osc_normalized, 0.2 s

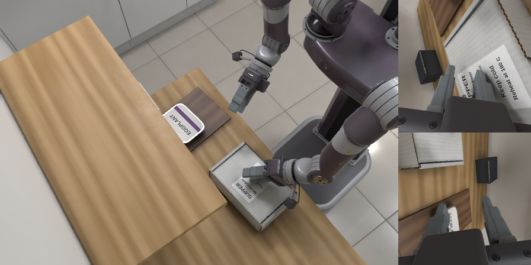R 423 -191 201, 81 15 -57, 56 10 82, 50. L 517 -29 115, 49 -64 -60, -39 45 -80, 30. Base. Camera 841 193 1194, -25 -36 -90, -75 66 -5

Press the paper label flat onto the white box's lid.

[0.000, 0.002, 0.000, 0.000, 0.000, 0.000, -0.07, -0.174, 0.003, -0.002, 0.001, 0.002, 0.000, 0.36, 0.000, 0.000, 0.000]
